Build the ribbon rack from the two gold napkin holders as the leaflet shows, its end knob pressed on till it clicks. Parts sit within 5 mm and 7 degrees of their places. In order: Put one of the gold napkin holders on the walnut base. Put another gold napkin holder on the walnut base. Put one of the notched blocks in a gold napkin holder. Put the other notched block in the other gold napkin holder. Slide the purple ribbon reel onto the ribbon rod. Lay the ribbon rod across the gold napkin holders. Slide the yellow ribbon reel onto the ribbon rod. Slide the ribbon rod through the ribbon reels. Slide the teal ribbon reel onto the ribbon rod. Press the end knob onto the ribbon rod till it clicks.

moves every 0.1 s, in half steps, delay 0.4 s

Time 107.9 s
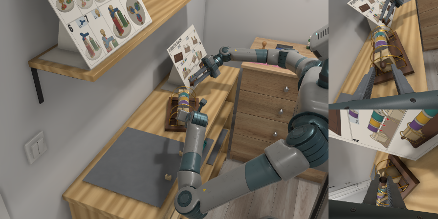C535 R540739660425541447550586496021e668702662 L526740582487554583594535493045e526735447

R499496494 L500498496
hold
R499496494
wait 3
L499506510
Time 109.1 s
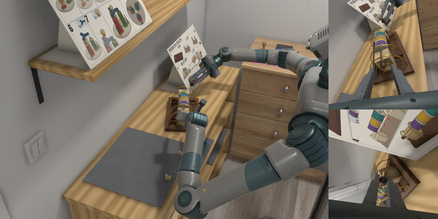C535 R539739660426541447550586496021e668702662 L526742584487554583594534492045e527735448

L498514520502500499500
L499506510
hold
L502498499500500500460
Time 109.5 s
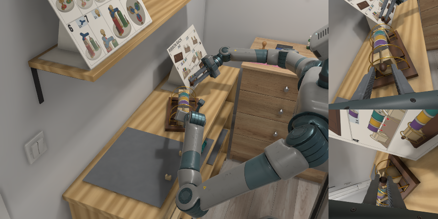C535 R539739660426541447550586496021e668702662 L525745590487554583594534492045e528737453

L502498499500500500460
L502498499500500500463
hold
hold
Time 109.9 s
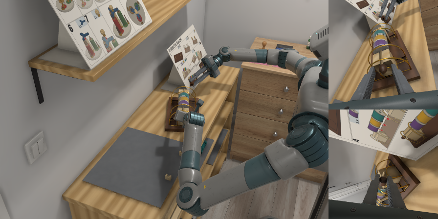C535 R539739660426541447550586496021e668702662 L525746591487554583594534493023e529738454

hold
R485506498
R468518498
R451528497501502502500
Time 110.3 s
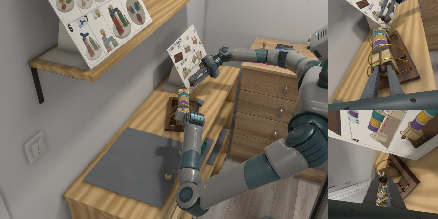C535 R539739660426541447550586496021e668702662 L525747591487554583594534493020e529738454

R447532497
R454526493
R465518488
R480510482 L502496496
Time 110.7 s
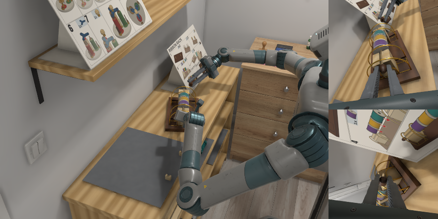C535 R535742660426541447550586496021e663704661 L525746591487554583594534493020e529738455

R489502478
R497498476
R500498477
hold
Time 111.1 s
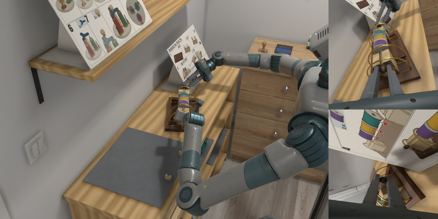C535 R529746659425540448549587496021e657708660 L525747591487554583594534493020e529738454

hold
R501498495 L501498497
hold
hold
